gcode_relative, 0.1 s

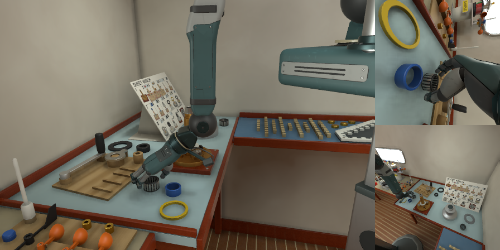R 351 452 31, 58 7 -81, -12 99 0, 64, tips 15 7 125, 21 86 125, 4 86 125. Base. Camera -300 659 408, 85 -44 -30, -47 -88 -4

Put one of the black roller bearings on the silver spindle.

G91 G1 X0.4 Y0.1 Z-3.1 A0.0 B0.0 C0.0 S64.1
